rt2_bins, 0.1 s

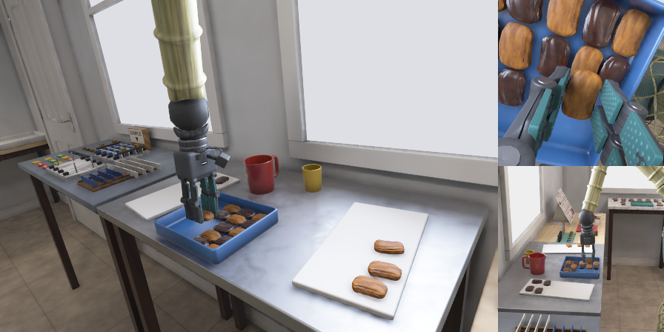R 576 -147 73, -6 0 -100, -100 -3 6, 36. Base. Camera 193 -710 391, 67 68 -32, 68 -73 -12

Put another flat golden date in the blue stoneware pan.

0 123 136 127 128 130 126 177 128 128 128
